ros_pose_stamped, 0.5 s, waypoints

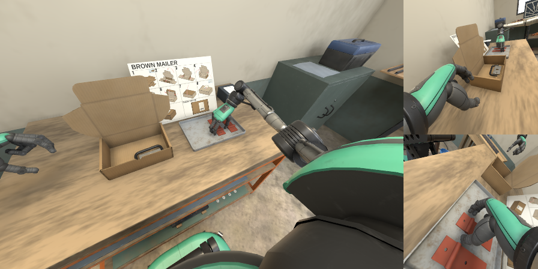R 517 -379 19, 0 0 -100, -11 99 0, 62, tips 15 9 125, 23 85 126, 6 85 125, -10 40 66, -22 39 59. L 528 257 142, -15 -53 -84, -62 71 -34, 48, tips 15 -15 124, 24 -78 125, 6 -78 125, -9 -40 66, -21 -39 59. Base. Head -28 40. Camera 134 -39 505, 59 -36 -73, -46 -89 6
right_pose: {position: {x: 0.5171, y: -0.3794, z: 0.0186}, orientation: {x: 0.056, y: -0.998, z: 0.002, w: 0.002}}
right_gripper: {position: 0.0616}
right_thumb: {thumb_x: 0.0150, thumb_y: 0.0087, thumb_z: 0.1245}
right_index: {index_x: 0.0235, index_y: 0.0854, index_z: 0.1255}
right_middle: {middle_x: 0.0064, middle_y: 0.0852, middle_z: 0.1251}
right_ring: {ring_x: -0.0100, ring_y: 0.0404, ring_z: 0.0663}
right_little: {little_x: -0.0215, little_y: 0.0392, little_z: 0.0593}
left_pose: {position: {x: 0.5284, y: 0.2565, z: 0.1418}, orientation: {x: 0.298, y: -0.910, z: 0.239, w: 0.160}}
left_gripper: {position: 0.0482}
left_thumb: {thumb_x: 0.0147, thumb_y: -0.0150, thumb_z: 0.1244}
left_index: {index_x: 0.0236, index_y: -0.0782, index_z: 0.1253}
left_middle: {middle_x: 0.0060, middle_y: -0.0783, middle_z: 0.1252}
left_ring: {ring_x: -0.0095, ring_y: -0.0401, ring_z: 0.0657}
left_little: {little_x: -0.0212, little_y: -0.0390, little_z: 0.0595}
base: {forward: 0.0000, left: 0.0000, turn_left: 0.000}
head: {pan: -0.481, tilt: 0.697}

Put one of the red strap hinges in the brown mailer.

right_pose: {position: {x: 0.5172, y: -0.3796, z: 0.0176}, orientation: {x: 0.060, y: -0.998, z: 0.003, w: 0.002}}
right_gripper: {position: 0.0463}
right_thumb: {thumb_x: 0.0151, thumb_y: 0.0161, thumb_z: 0.1245}
right_index: {index_x: 0.0235, index_y: 0.0773, index_z: 0.1255}
right_middle: {middle_x: 0.0064, middle_y: 0.0762, middle_z: 0.1250}
right_ring: {ring_x: -0.0101, ring_y: 0.0405, ring_z: 0.0664}
right_little: {little_x: -0.0214, little_y: 0.0394, little_z: 0.0586}
left_pose: {position: {x: 0.5286, y: 0.2564, z: 0.1417}, orientation: {x: 0.298, y: -0.910, z: 0.238, w: 0.160}}
left_gripper: {position: 0.0480}
left_thumb: {thumb_x: 0.0149, thumb_y: -0.0155, thumb_z: 0.1248}
left_index: {index_x: 0.0241, index_y: -0.0790, index_z: 0.1258}
left_middle: {middle_x: 0.0058, middle_y: -0.0786, middle_z: 0.1252}
left_ring: {ring_x: -0.0097, ring_y: -0.0402, ring_z: 0.0651}
left_little: {little_x: -0.0208, little_y: -0.0390, little_z: 0.0589}
base: {forward: 0.0003, left: -0.0004, turn_left: 0.000}
head: {pan: -0.479, tilt: 0.697}
